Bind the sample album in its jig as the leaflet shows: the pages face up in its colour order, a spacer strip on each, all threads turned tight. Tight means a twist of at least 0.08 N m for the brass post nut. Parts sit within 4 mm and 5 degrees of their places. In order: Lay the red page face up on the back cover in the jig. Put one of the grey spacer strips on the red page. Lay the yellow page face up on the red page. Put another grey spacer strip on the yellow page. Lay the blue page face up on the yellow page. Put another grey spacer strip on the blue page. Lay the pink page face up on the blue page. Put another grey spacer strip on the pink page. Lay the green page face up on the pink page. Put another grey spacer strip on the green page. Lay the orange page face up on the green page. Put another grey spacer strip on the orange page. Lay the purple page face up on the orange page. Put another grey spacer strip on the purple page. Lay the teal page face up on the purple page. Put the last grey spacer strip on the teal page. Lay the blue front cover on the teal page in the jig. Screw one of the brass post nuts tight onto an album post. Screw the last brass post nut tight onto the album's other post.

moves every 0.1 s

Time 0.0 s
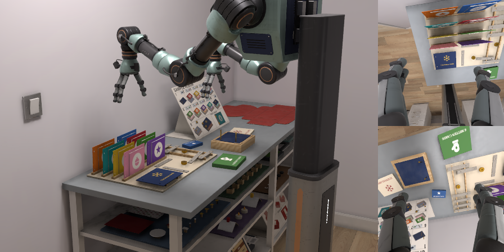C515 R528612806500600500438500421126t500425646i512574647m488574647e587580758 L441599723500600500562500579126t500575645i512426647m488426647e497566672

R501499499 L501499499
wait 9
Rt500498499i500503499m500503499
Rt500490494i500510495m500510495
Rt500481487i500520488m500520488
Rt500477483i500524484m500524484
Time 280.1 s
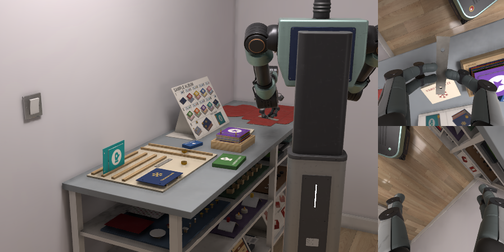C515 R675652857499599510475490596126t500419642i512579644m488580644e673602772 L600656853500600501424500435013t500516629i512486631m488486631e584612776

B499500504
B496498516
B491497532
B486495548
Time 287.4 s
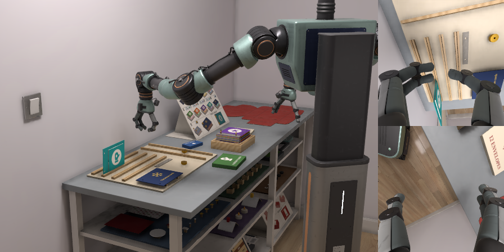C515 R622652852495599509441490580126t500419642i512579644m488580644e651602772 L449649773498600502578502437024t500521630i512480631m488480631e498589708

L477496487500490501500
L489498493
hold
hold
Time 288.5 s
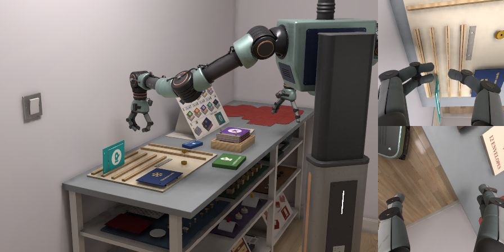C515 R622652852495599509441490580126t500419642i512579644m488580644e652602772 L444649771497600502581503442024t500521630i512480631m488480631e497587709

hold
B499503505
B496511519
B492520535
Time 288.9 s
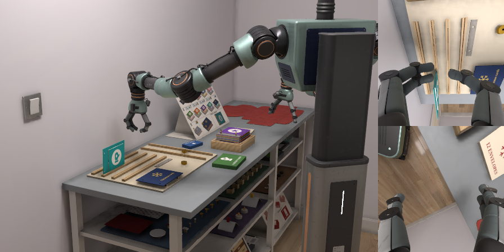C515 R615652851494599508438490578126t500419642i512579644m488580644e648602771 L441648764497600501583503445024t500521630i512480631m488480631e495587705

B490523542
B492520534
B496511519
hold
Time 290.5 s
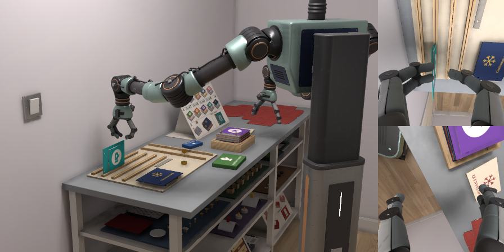C515 R596652845494599508432490573126t500419642i512579644m488580644e634602768 L429649744497600501587503451024t500521630i512480631m488480631e488587688

hold
hold
hold
R501499499 L493503501500499500500t500495500i500504500m500505500
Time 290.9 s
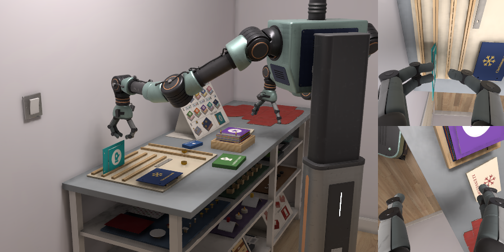C515 R596652845494599508432490573126t500419642i512579644m488580644e634602768 L429649745497600501587503451024t500521630i512480631m488480631e488587688

L486509503t500497499i500501500m500502499
L488514504501499500500t500495498i500503499m500503498
L494516503t500500499i500501500m500501500
L498516501t500499499i500502499m500502499
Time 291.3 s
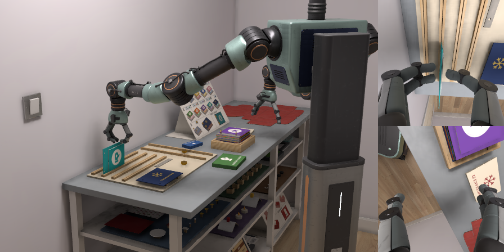C515 R596652845494599508432490573126t500419642i512579644m488580644e634602768 L423655746497600502588503453017t500517628i512483630m488483630e489587697

L500514500t500498499i500502499m500503499
L502508499t500499501i500502500m500501500
L502502499i500501500
Lt500502501i500499501m500499501
Lt500500501i500500501m500500501
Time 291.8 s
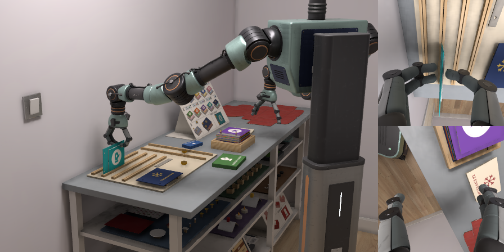C515 R596652845494599508432490573126t500419642i512579644m488580644e634602768 L423659746497600502588503452015t500517629i512484630m488484630e490587700

hold
hold
L501498498
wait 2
L502497499
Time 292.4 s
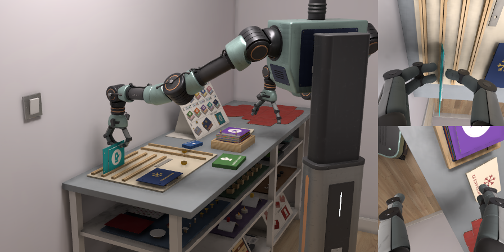C515 R596652845494599508432490573126t500419642i512579644m488580644e634602768 L423659746497600502588503453014t500516630i512485631m488484631e490587699

hold
L502498499
Lt500495500i500505500m500505500
hold
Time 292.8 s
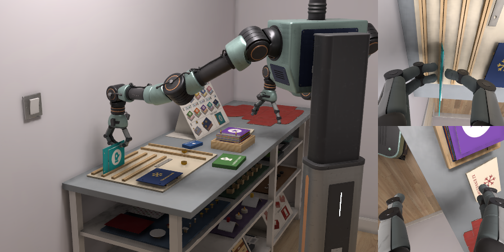C515 R596652845494599508432490573126t500419642i512579644m488580644e634602768 L423659746497600502588503453010t500514630i512487631m488487631e490587699

Lt500495500i500505500m500505500
Lt500496500i500505500m500505500
Lt500496500i500505500m500505500
Lt500499500i500505500m500505500
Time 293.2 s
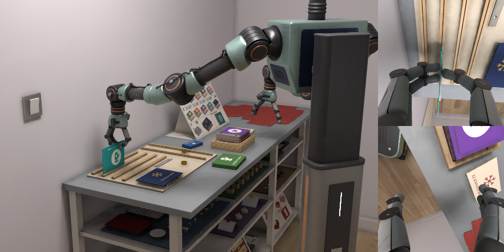C515 R596652845494599508432490573126t500419642i512579644m488580644e634602768 L423659746497600502588503453001t500510630i512492631m488492631e490587699

Lt500500499i500501499m500501499
Lt500497496i500502497m500502497
Lt500494495i500504496m500504496
Li500504497m500504497
Li500504498m500504498
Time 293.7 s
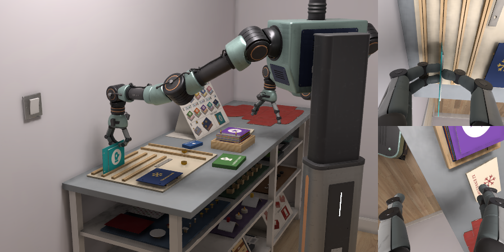C515 R596652845494599508432490573126t500419642i512579644m488580644e634602768 L423659746497600502588503453000t500510628i512492630m488492630e490587699

hold
hold
Rt500496497i500505497m500504497 L502486499
L502472498500500501500
L503457497501500503500
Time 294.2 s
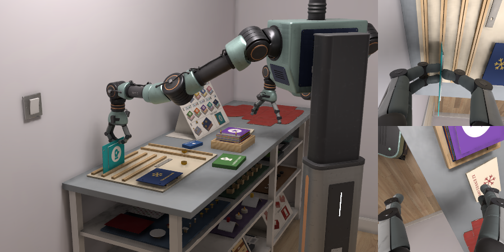C515 R596652845494599508432490573126t500417640i512583642m488582642e634602768 L423654746496600502588504453000t500509628i512492630m488492630e489587696

L505448497502499504500
L505442497503499505500
L508444499503499504500
L520459509503498500500
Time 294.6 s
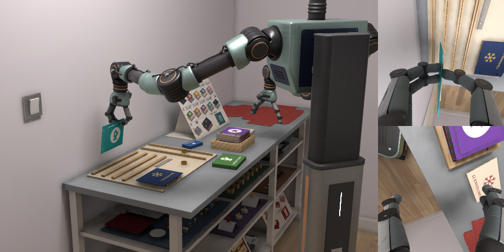C515 R596652844494599508432490573126t500415639i512584641m488584641e634602768 L425632746489599505588512454000t500509628i512493630m488492630e484580683

L534476521502495495500
R500498499501497502500 L544491529502493492500
R499497497502493505500 L547498531502493490500
R498495495503489508500 L548501531501493490500
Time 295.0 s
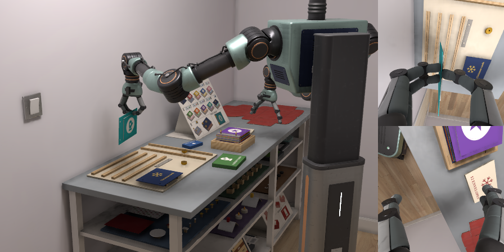C515 R595651844491599509430487570126t500415639i512584641m488584641e635603767 L441627756498600507592505461000t500509628i512493630m488492630e486583686

R498494493504486510500 L548501530501493490500
R497493493504484511500 L548502530502492490500
R497494493504484511500 L547502531502492489500
R496494494504484510500 L546502531502493490500
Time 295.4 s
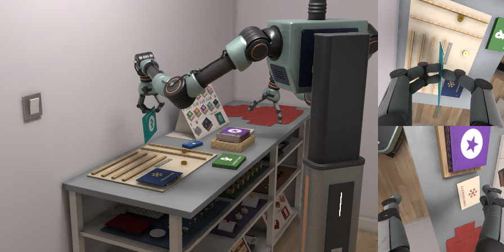C515 R593649842474596511419472552126t500415639i512584641m488584641e639608763 L461628769512599510596491472000t500509628i512493630m488492630e491591696

R497494494504484510500 L547502531502493490500
R497493494504484511500 L547502531501493490500
R497493493504484512500 L547502530501493490500
R496494493504483512500 L549502531502493490500
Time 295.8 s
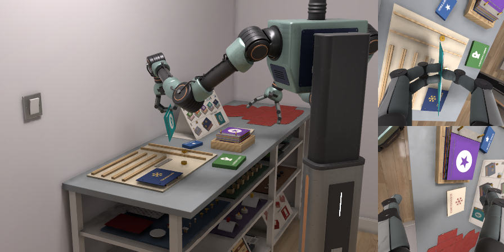C515 R591647840460591510415459533126t500415639i512584641m488584641e644611761 L477629781523596513596480480000t500509628i512493630m488492630e500597707

R496494494504483511500 L548502531502492490500
R497494494504484511500 L547502531502492490500
R496494494504484511500 L546502530502493490500
R496494494504484511500 L547502530502493490500
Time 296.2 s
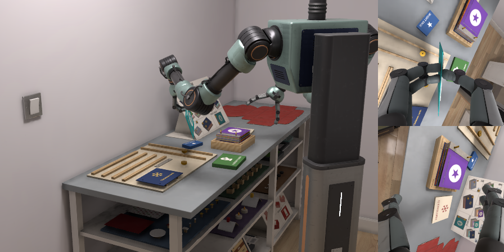C515 R589644837443582502418443507126t500415639i512584641m488584641e649612762 L499630796536591519593465491000t500510628i512493630m488492630e510603716

R496493494504484511500 L548502531502493490500
R497494495504484511500 L547503530501492490500
R496493494504484511500 L548502531502492490500
R496494494504484511500 L548502531502492490500
